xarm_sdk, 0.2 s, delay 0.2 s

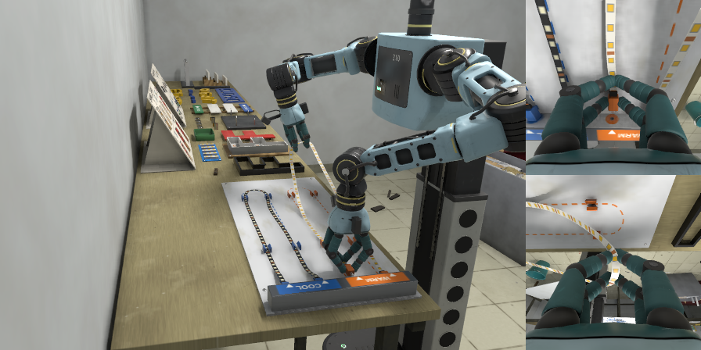R 321 -149 149, -31 0 -95, 0 -100 0, 0, tips 18 -3 130, 19 6 131, -19 2 130, -19 -7 130. L 356 345 27, 0 0 -100, -100 0 0, 0, tips 19 6 127, 19 -3 126, -19 -12 130, -19 13 130. Base. Camera 714 1181 542, -19 -92 -33, -98 20 1
right.set_servo_cartesian([321.3, -148.7, 148.7, 179.9, 18.2, 0.1])
right.set_gripper_position(0)
right.move_thumb(18.3, -2.8, 129.7)
right.move_index(18.6, 6.0, 130.8)
right.move_middle(-18.6, 2.2, 129.9)
right.move_ring(-18.6, -6.9, 130.0)
left.set_servo_cartesian([355.6, 345.1, 26.6, 179.9, -0.1, -89.8])
left.set_gripper_position(0)
left.move_thumb(18.8, 6.4, 127.0)
left.move_index(18.6, -3.3, 126.2)
left.move_middle(-18.6, -12.5, 129.7)
left.move_ring(-18.6, 12.5, 129.8)
base.move(0.0, 0.0, 0.0)

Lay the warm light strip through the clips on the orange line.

right.set_servo_cartesian([321.5, -149.0, 147.4, 179.9, 18.0, 0.1])
right.move_thumb(18.4, 25.5, 110.1)
right.move_index(18.6, -35.5, 94.8)
right.move_middle(-18.6, -36.3, 95.4)
right.move_ring(-18.6, 32.8, 97.0)
left.set_servo_cartesian([355.6, 346.5, 20.5, 180.1, 0.0, -89.8])
left.move_thumb(18.7, -14.4, 113.7)
left.move_index(18.6, 25.4, 102.6)
left.move_middle(-18.6, 27.1, 100.0)
left.move_ring(-18.6, -28.4, 98.8)
